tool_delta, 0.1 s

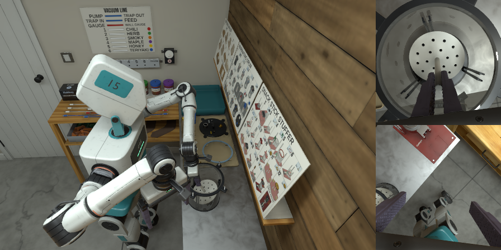R -69 702 378, 0 100 0, -81 0 -58, 128. L 47 1016 710, 19 98 0, -1 0 -100, 13. Base. Camera 1997, 0 66 75, 100 1 0

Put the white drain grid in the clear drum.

R501498500500500500500 L500500498500502500488 B500500500
